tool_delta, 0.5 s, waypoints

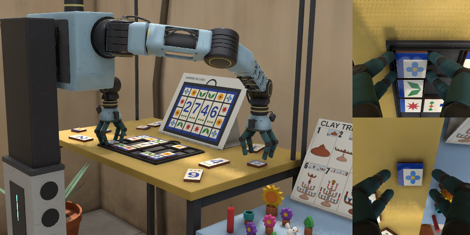R 282 395 1459, 0 100 0, 71 0 -70, 62, tips 19 -39 131, 19 39 131, -19 39 131, -19 -38 131. L -258 418 1716, 0 100 0, 73 0 68, 50, tips 19 33 131, 19 -32 131, -19 -32 131, -19 34 131. Base. Camera 442, 0 19 98, 100 -1 0

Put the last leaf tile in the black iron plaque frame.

R500500500500500500501t500500500i500500500m500500500 L530531468500500514512t500506500i500493500m500494500r500505500 B499500500
